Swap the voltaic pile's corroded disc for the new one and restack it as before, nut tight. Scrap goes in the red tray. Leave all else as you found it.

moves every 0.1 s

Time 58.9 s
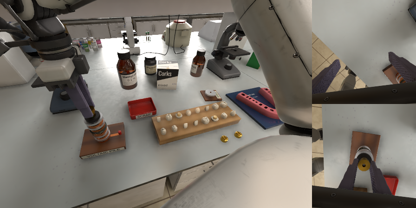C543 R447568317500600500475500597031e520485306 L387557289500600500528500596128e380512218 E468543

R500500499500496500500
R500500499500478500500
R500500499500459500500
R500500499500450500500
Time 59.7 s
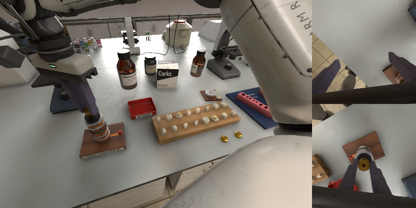C543 R447568317500600500402500521030e521491313 L387557289500600500528500596128e380512218 E468543

R500500499499448500500
R500500499500448500500
R500500499500449500500
R500500499500449500500e500508506
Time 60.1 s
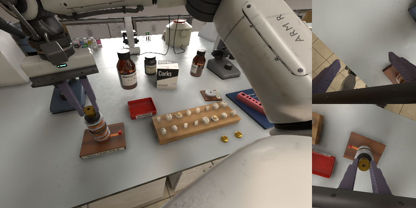C543 R447568317500600500416500446030e522496318 L387557289500600500528500596128e380512218 E468543

R500500499500449500500
R500500499500449500500
R500500499500448499500
R500500499500448499500
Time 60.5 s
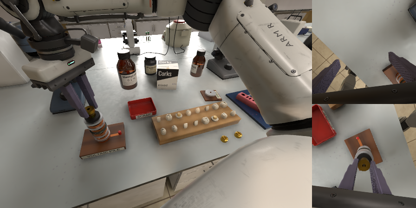C543 R447568317500600500479500402030e522500320 L387557289500600500528500596128e380512218 E468543

R500500499500449500500
R500500499500449500500e500507504
R500499499500449500500
R500499499500449500500
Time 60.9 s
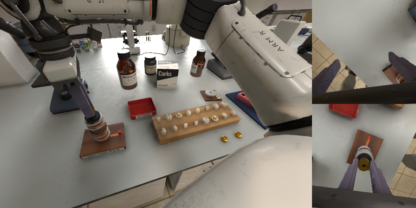C543 R447568317500600500553500415030e522504322 L387557289500600500528500596128e380512218 E468543

R500499499500448500500
R500498499500448500500
R500498499500449500500
R500498499500449500500e498504501
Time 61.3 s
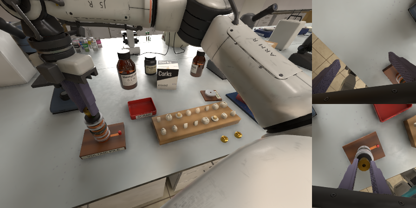C543 R447568317500600500598500478030e522508324 L387557289500600500528500596128e380512218 E468543

R500497499500449500500
R500497499500449500500
R500497499500448500500
R500496499500448500500
